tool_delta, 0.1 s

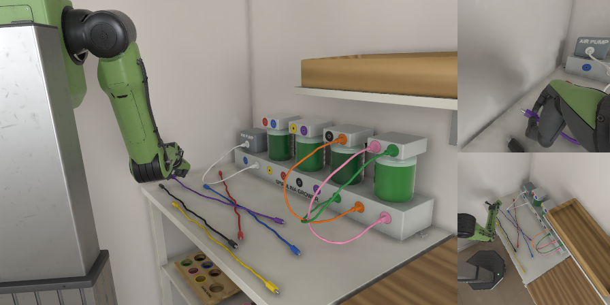R -257 478 1320, -41 84 35, 62 -2 78, 3, tips 18 32 108, 19 55 109, 7 45 63, -10 43 56. Base. Camera 508, -2 28 96, 100 6 0

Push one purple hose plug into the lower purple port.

R496513518502497501497t502523484i506476481m500500501r500500500 B500500500
